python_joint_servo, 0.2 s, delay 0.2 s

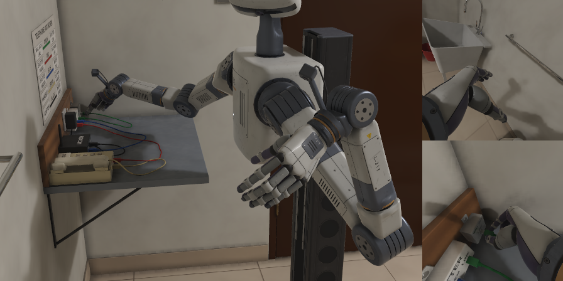R joints 30 52 14 48 19 -44 75, 561 -826 837, 68 -5 -73, -8 -100 0, 3, tips 16 33 125, 16 58 126, 7 45 65, -10 43 57, -21 41 52. L joints -30 41 105 137 88 -101 75, 241 501 1098, 72 -39 -57, -43 -90 8, 96, tips 15 12 123, 21 -106 124, 4 -106 125, -13 -107 122, -28 -104 102. Torso joints 615. Base. Camera 487 1360 1499, -19 -92 -35, -98 20 -2
right.servo_j([0.520, 0.913, 0.237, 0.835, 0.333, -0.776, 1.306])
right.gripper.move(0.003)
right.move_thumb(0.016, 0.033, 0.125)
right.move_index(0.016, 0.058, 0.126)
right.move_middle(0.007, 0.045, 0.065)
right.move_ring(-0.010, 0.043, 0.057)
right.move_little(-0.021, 0.041, 0.052)
left.servo_j([-0.518, 0.708, 1.826, 2.396, 1.527, -1.761, 1.306])
left.gripper.move(0.096)
left.move_thumb(0.015, 0.012, 0.123)
left.move_index(0.021, -0.106, 0.124)
left.move_middle(0.004, -0.106, 0.125)
left.move_ring(-0.013, -0.107, 0.122)
left.move_little(-0.028, -0.104, 0.102)
torso.move(0.615)
base.move(0.000, 0.000, 0.000)

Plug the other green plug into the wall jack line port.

right.servo_j([0.554, 0.905, 0.220, 0.808, 0.318, -0.767, 1.304])
right.gripper.move(0.000)
right.move_thumb(0.017, 0.043, 0.122)
right.move_index(0.017, 0.050, 0.123)
right.move_middle(0.007, 0.044, 0.065)
right.move_little(-0.021, 0.042, 0.051)
left.servo_j([-0.519, 0.709, 1.824, 2.396, 1.526, -1.760, 1.307])
